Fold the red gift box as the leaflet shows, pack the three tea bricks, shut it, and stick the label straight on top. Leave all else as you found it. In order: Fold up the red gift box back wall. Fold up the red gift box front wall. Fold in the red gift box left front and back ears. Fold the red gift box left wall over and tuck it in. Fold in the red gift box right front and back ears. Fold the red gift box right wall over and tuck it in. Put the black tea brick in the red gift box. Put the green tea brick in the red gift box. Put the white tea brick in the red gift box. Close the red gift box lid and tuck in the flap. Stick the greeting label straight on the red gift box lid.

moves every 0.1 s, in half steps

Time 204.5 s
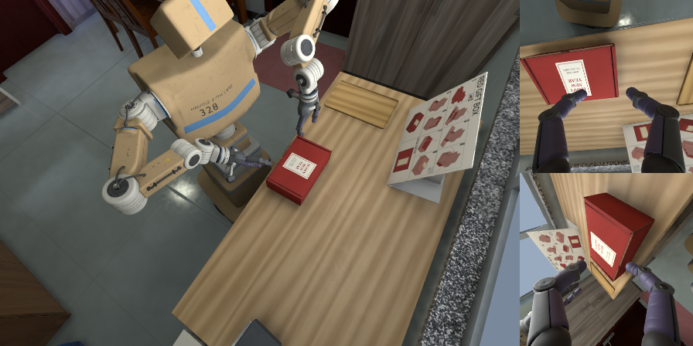C562 R486704365581559507442575533060t500462646i500538647e395651318 L530691397507600495563500578060t500538646i500462647e535608453

done
